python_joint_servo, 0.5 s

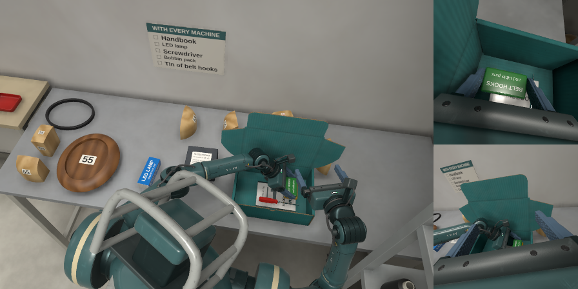R joints 25 30 24 137 -118 90 1, 445 -279 1144, 87 41 -27, 43 -90 1, 110. L joints 71 -15 -81 38 -86 48 -39, 544 -241 866, 10 -68 -72, -99 -15 1, 80. Torso joints 369. Base. Camera -124 -139 1964, 56 17 -81, 30 -95 2
right.servo_j([0.438, 0.532, 0.417, 2.397, -2.063, 1.573, 0.010])
right.gripper.move(0.110)
left.servo_j([1.244, -0.266, -1.406, 0.667, -1.496, 0.834, -0.688])
left.gripper.move(0.080)
torso.move(0.369)
base.move(0.000, 0.000, 0.000)

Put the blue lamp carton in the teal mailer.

right.servo_j([0.438, 0.531, 0.418, 2.398, -2.063, 1.573, 0.010])
left.servo_j([1.272, -0.249, -1.407, 0.711, -1.499, 0.849, -0.645])
left.gripper.move(0.095)
